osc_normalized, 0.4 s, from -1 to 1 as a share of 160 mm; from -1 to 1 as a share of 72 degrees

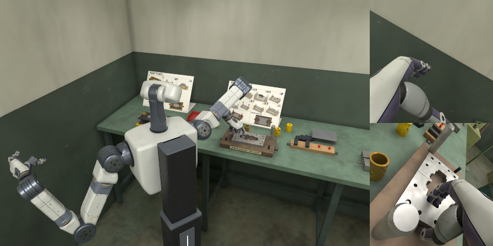R 276 -661 53, -3 -2 -100, -81 -59 4, 53, tips 15 13 124, 24 81 126, 7 80 125, -10 42 58, -22 41 53. L 268 519 354, 84 -49 -23, -54 -79 -28, 96, tips 15 12 123, 21 -106 124, 4 -106 125, -13 -107 122, -28 -104 102. Base. Camera -935 432 1075, 75 -43 -50, -51 -86 -3

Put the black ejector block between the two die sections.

[0.001, -0.001, 0.083, 0.000, 0.000, 0.000, -0.14, 0.000, 0.009, 0.002, 0.000, -0.008, 0.000, 0.000, -0.009, 0.000, 0.000, 0.004, 0.017, 0.002, -0.003, 0.024, 0.000, 0.000, 0.000, 0.000, 0.000, 0.000, -1.00, 0.000, 0.000, 0.000, 0.000, 0.000, 0.000, 0.000, 0.000, 0.000, 0.000, 0.000, 0.000, 0.000, 0.000, 0.000, 0.000, 0.000, 0.000]
